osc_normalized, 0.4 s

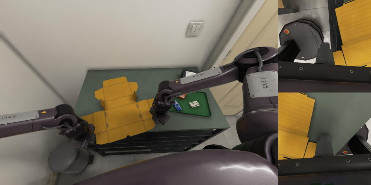R 367 -207 12, 0 -1 -100, -90 -43 0, 0. L 358 187 11, 0 0 -100, 91 -41 0, 0. Base. Head -16 52. Camera 128 -21 669, 59 -17 -79, -27 -96 0

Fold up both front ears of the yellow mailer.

[-0.001, 0.061, 0.034, 0.000, 0.000, 0.000, 1.00, 0.005, -0.061, 0.032, 0.000, 0.000, 0.000, 0.98, 0.000, 0.000, 0.000, 0.000, 0.000]
